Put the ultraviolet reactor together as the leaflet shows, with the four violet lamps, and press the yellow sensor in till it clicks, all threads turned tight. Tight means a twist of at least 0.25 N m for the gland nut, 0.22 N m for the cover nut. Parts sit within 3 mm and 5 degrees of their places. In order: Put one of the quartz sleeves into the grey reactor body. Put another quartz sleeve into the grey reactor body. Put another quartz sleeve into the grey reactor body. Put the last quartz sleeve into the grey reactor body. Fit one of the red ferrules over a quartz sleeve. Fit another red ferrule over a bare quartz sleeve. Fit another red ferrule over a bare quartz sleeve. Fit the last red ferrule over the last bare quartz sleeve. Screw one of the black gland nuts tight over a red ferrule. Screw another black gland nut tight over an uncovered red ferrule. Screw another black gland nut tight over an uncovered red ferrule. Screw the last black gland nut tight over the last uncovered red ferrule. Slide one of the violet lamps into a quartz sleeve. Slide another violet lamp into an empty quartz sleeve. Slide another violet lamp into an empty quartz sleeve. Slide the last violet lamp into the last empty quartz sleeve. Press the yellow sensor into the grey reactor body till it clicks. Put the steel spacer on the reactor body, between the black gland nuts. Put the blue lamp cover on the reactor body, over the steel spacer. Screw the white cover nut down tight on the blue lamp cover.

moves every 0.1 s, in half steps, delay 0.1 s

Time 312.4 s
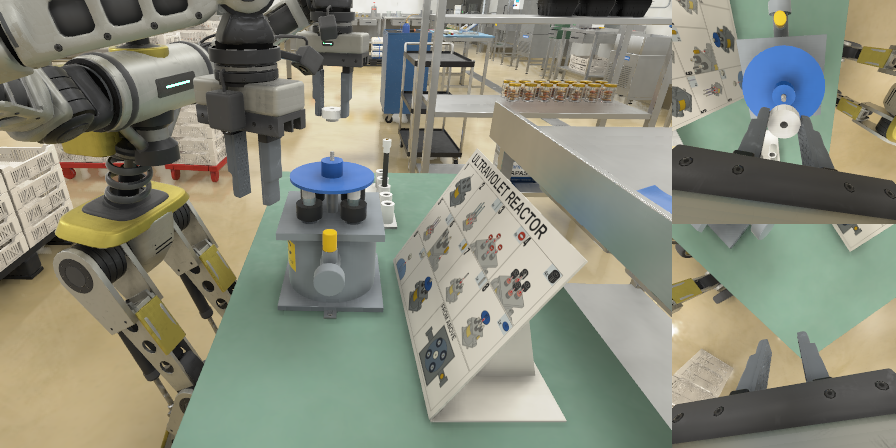C527 R477551365500600500585500448032e410512344 L498545439500600500405500530035e491499510

L502552501
L501564502
L499560502
L500548500
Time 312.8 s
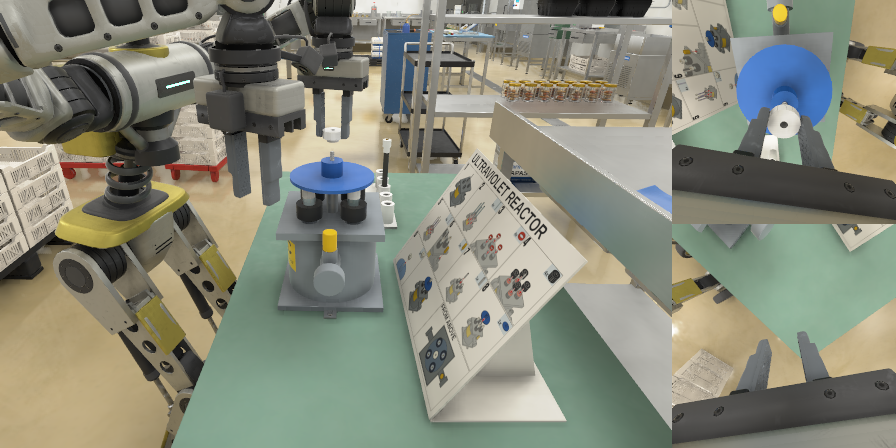C527 R477551365500600500585500448032e410512344 L498556440500600500405499530035e493503511

L500534500
L500518500
hold
hold
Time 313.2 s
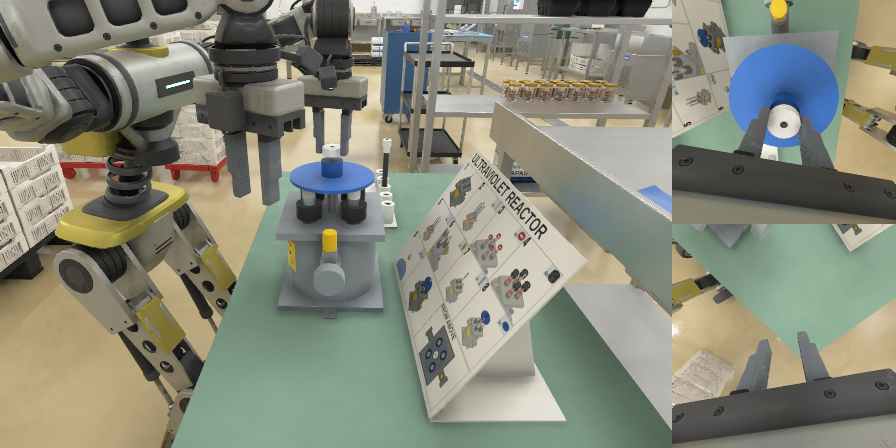C527 R477551365500600500585500448032e410512344 L498562440499600500405499530035e495506512

L502502501499548498500
L502502501499596498500
L502502501501612498500
L502502501501614498500
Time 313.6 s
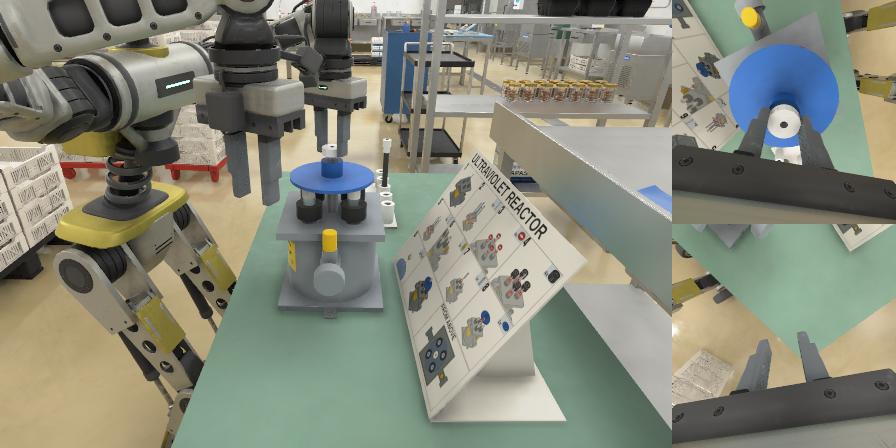C527 R477551365500600500585500448032e410512344 L498562440500600500428500569035e495508512

L502502501500616500500
L502502501500616500500
L502502501498614499500
L502502501500614500500
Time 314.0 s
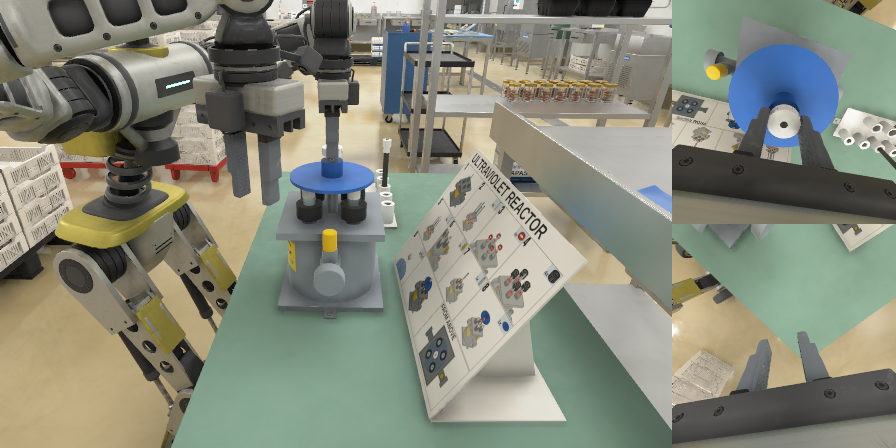C527 R477551365500600500585500448032e410512344 L498562440500600500496500600035e497512511

L502502501500616500500
L500502500500616500500
L500502500500616500500
L500502500500616500500
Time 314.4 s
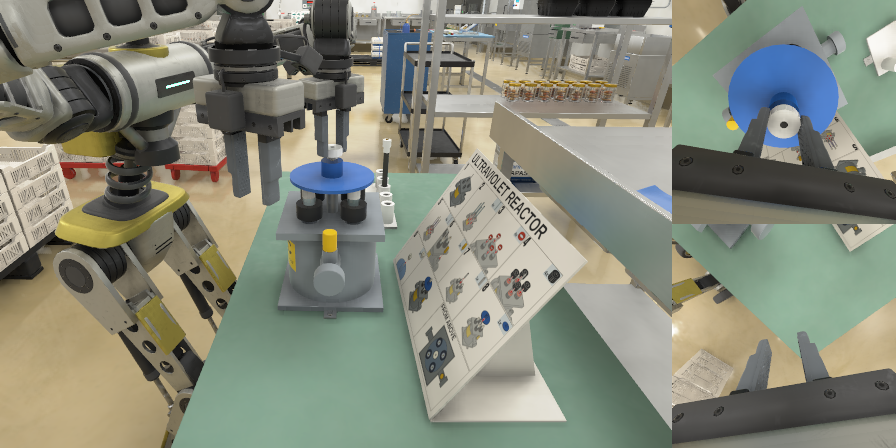C527 R477551365500600500585500448032e410512344 L498562440500600500580500560035e498516511

L500502500500616500500
L500502500500614500500e502508501
L500502500500614500500
L500502500500616500500
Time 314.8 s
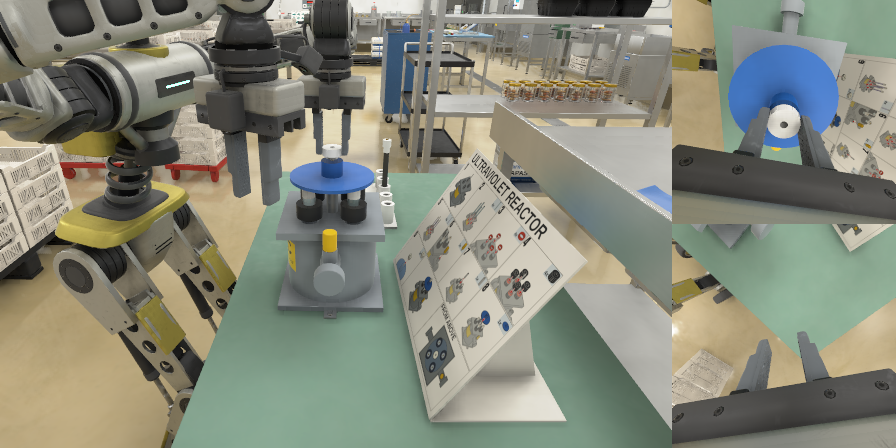C527 R477551365500600500585500448032e410512344 L498562440500600500597500477035e499519511

L500502500500616500500
L500502500500616500500
L500502500500614500500
L500502500502614501500e499494498
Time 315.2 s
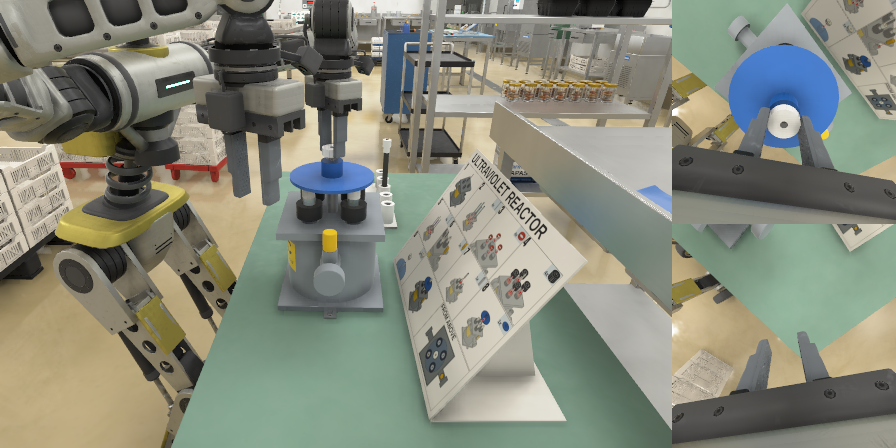C527 R477551365500600500585500448032e410512344 L498562440500600500545500411035e499521511

L500502500500616500500e498486501
L500502500500616500500
L500502500500614500500
L500502500500614500500
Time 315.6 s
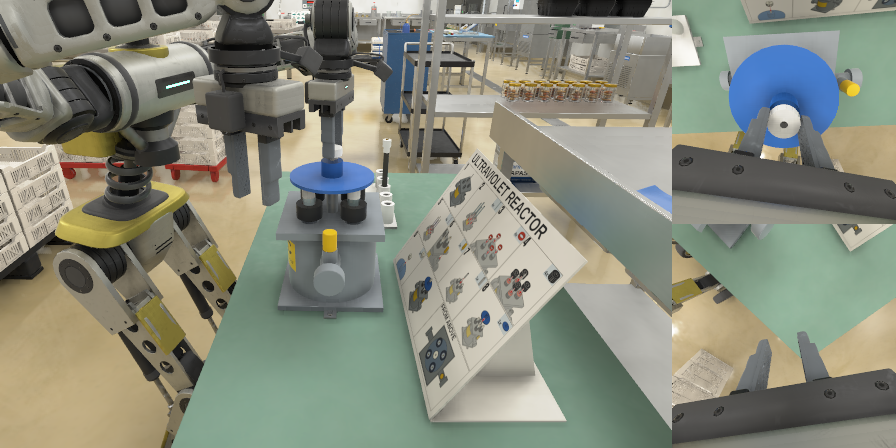C527 R477551365500600500585500448032e410512344 L498562440500600500460500408035e499521511

L500502500501614498500
L500502500500606500500
L500500500500566500500
hold
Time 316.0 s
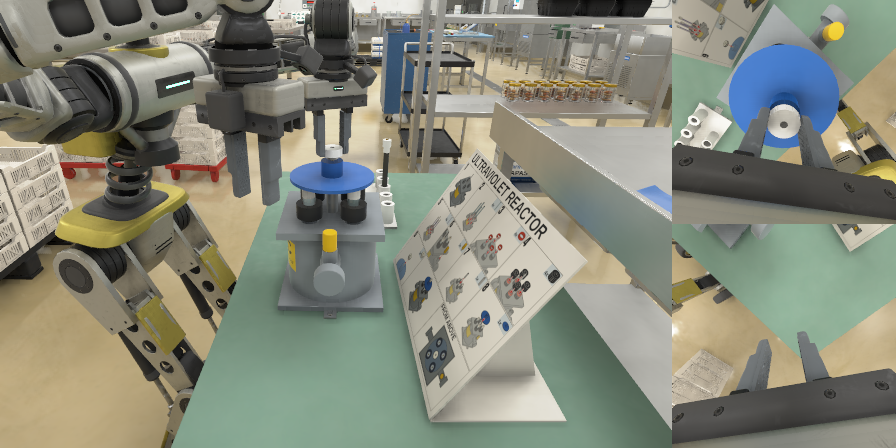C527 R477551365500600500585500448032e410512344 L498562440500600500407500464035e500523510

L502500501500504500500
hold
hold
L502500501500450500510
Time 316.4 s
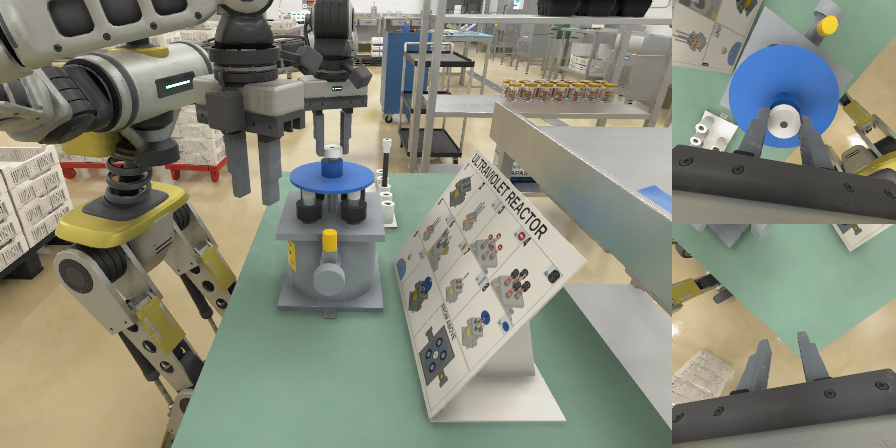C527 R477551365500600500585500448032e410512344 L498562440500600500405500468035e500524510

L502500501500402500500
L500500500500388500500e498484501
L498500499500388500500
L498500499500386500500
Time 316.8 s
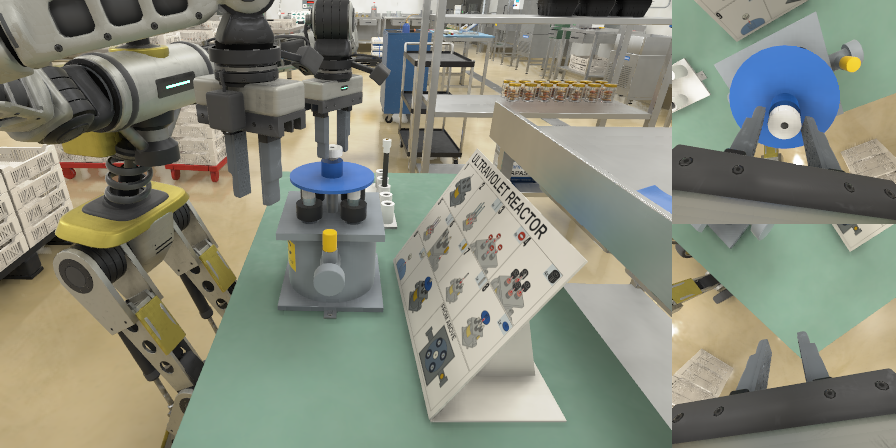C527 R477551365500600500585500448032e410512344 L498562440500600500447500415045e499522510

L499500502500386500500
L500500500500386500500
L500500500500386500500
L500500500500386500500
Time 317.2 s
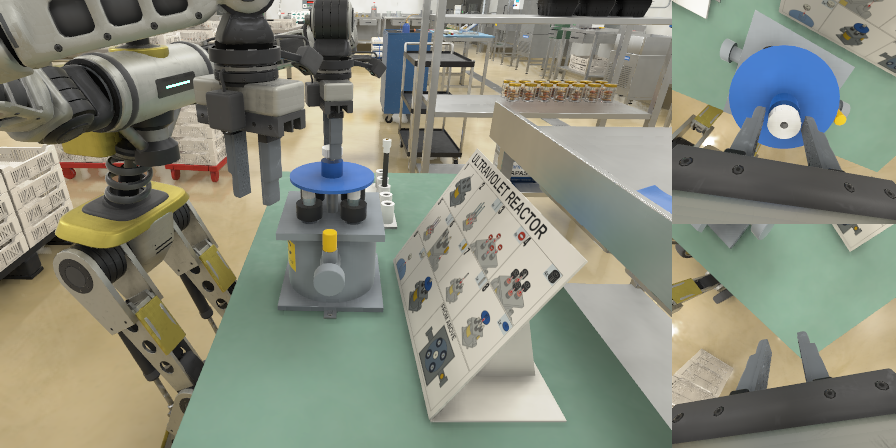C527 R477551365500600500585500448032e410512344 L498562440500600500530500405045e499519511

L500500500498386499500e496482505
L500500500498386499500
L500500500500386500500
L500500500499386502500
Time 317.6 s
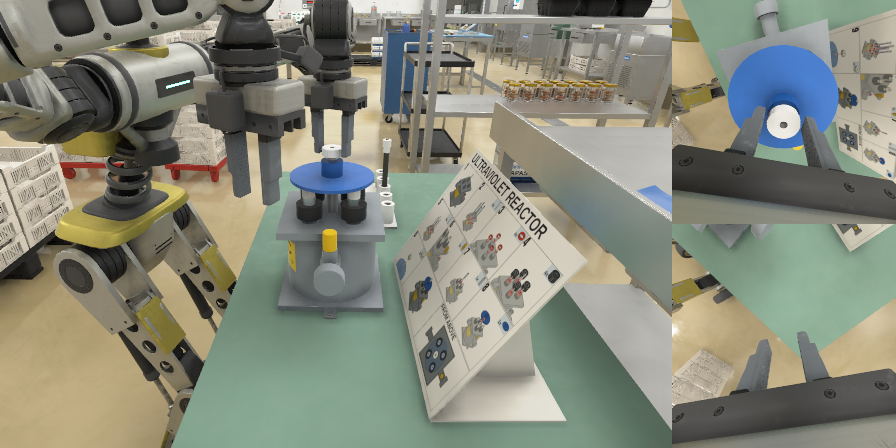C527 R477551365500600500585500448032e410512344 L498562440501600500588499452045e498516511

L500500500500386500500
L500500500500386500500
L498500499500388500500
L500500500500386500500e493478502
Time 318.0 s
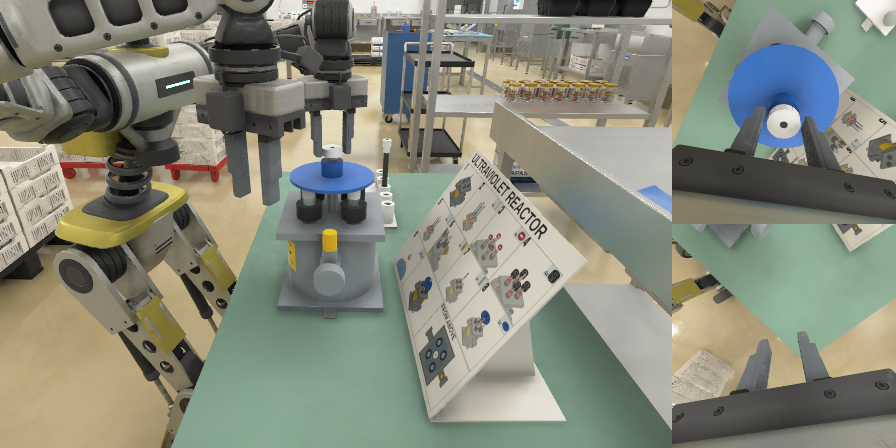C527 R477551365500600500585500448032e410512344 L498562440500600500593500536045e497513511

L500500500500386500500
L500500500500386500500
L500500500500386500500
L500498500500386500500
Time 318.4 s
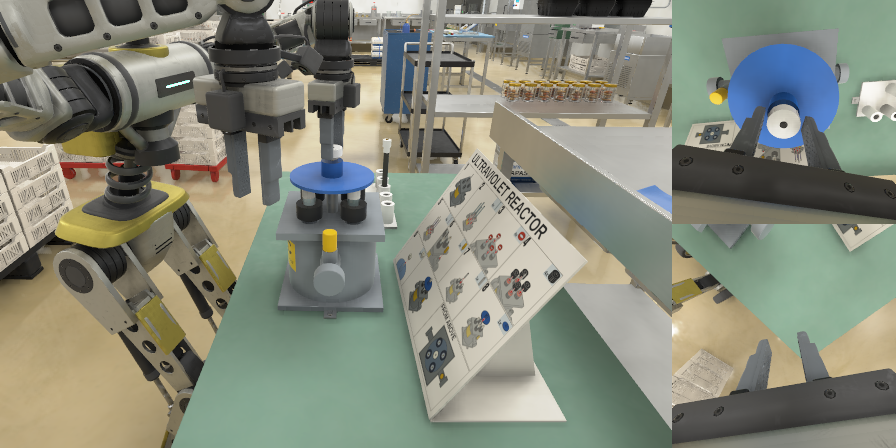C527 R477551365500600500585500448032e410512344 L498562440500600500532500595045e496509512

L498500499500386500500
L500500500500386500500e488472498
L500500500500388500500
L500500500500388500500
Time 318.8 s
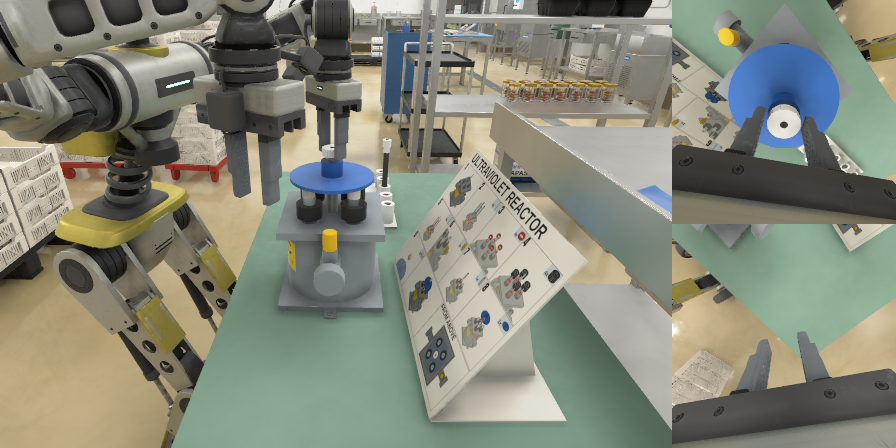C527 R477551365500600500585500448032e410512344 L498562440500600500439500580045e494504512

L500500500500394500500
L500500500500434500500
L500500500500478500500
hold
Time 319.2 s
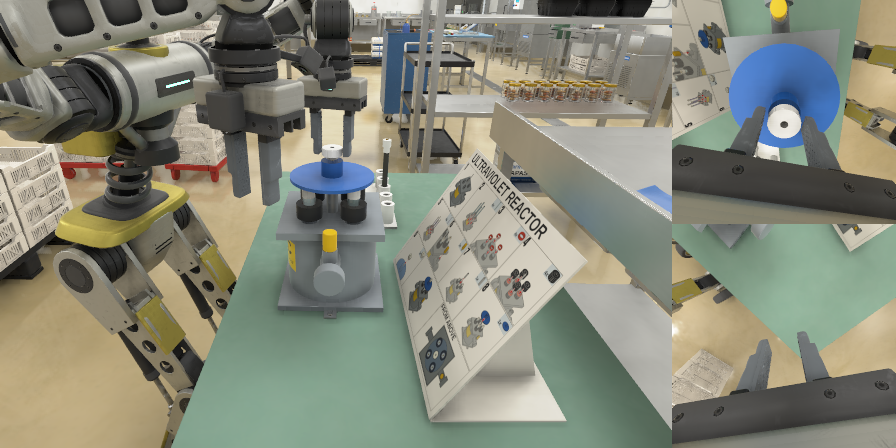C527 R477551365500600500585500448032e410512344 L498562440500600500405500530045e492500511

L500500500500500500500
hold
L500500500500508500460
L500500500500548500460
L500500500500592500463
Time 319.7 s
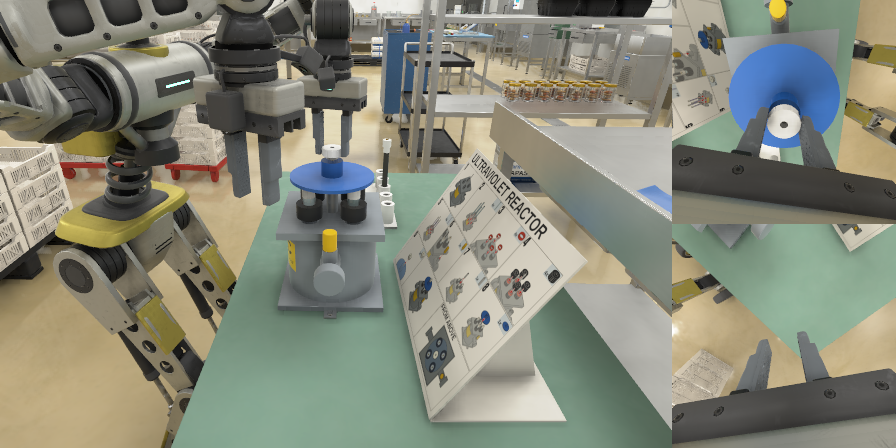C527 R477551365500600500585500448032e410512344 L498562440500600500407500537034e492500511

L500500500500612500500
L500500500500614500500
L500500500500614500500
L500500500500614500500
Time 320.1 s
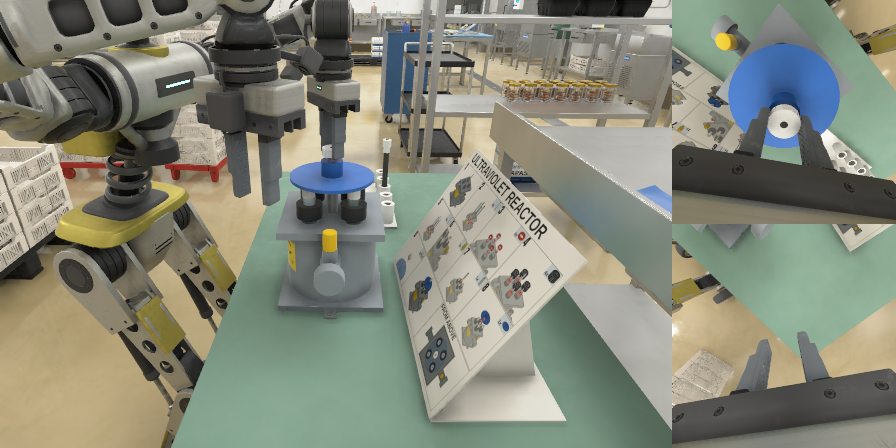C527 R477551365500600500585500448032e410512344 L498562440500600500464500593034e494505512

L500500500500614500500
L500500500500614500500
L500500500500614500500
L500500500500614500500e504514499
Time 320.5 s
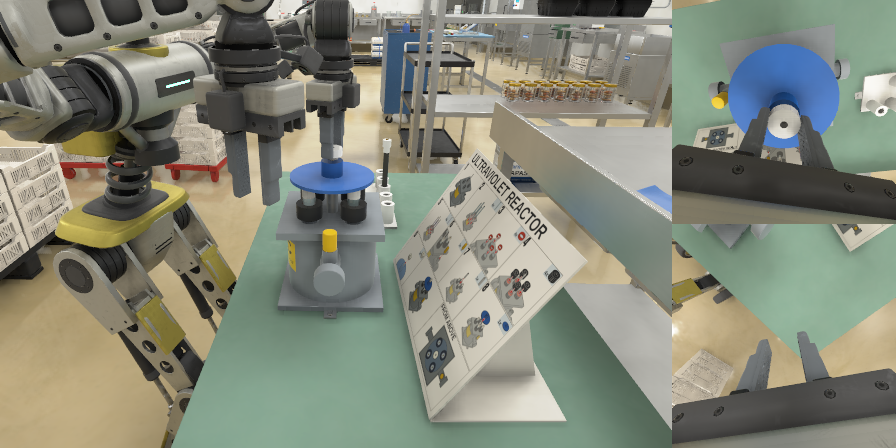C527 R477551365500600500585500448032e410512344 L498562440500600500549500587034e496510512

L500500500500614500500
L500500500500614500500
L500500500500614500500
L500500500500614500500
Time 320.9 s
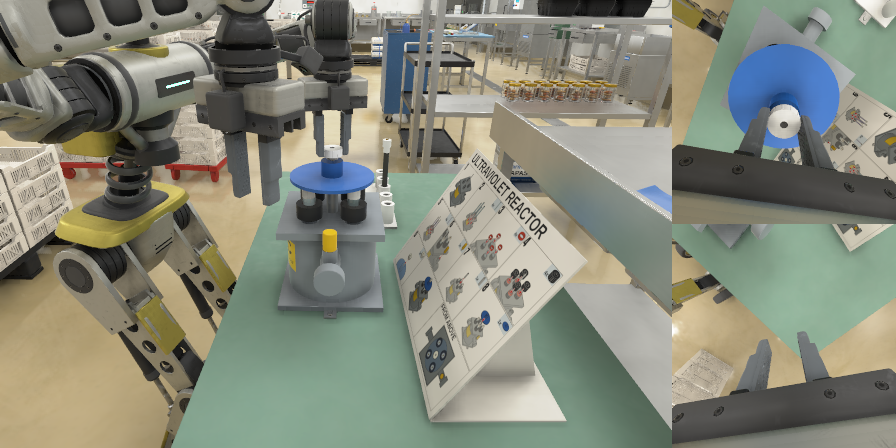C527 R477551365500600500585500448032e410512344 L498562440500600500598500519034e497514511

L500500500500614500500
L502500501500614500500
L502500501500614500500
L502500501500614500500e501506502
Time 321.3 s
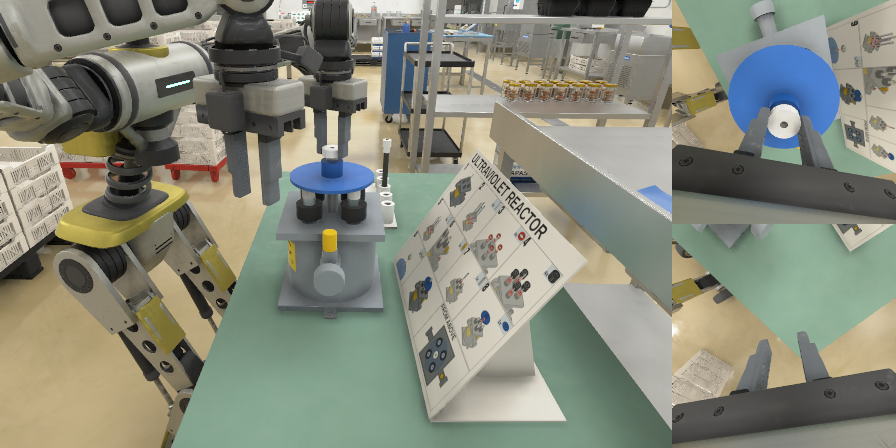C527 R477551365500600500585500448032e410512344 L498562440500600500578500437034e499517511

L502500501500614500500
L502500501500614500500
L502500501500614500500
L502500501500614500500
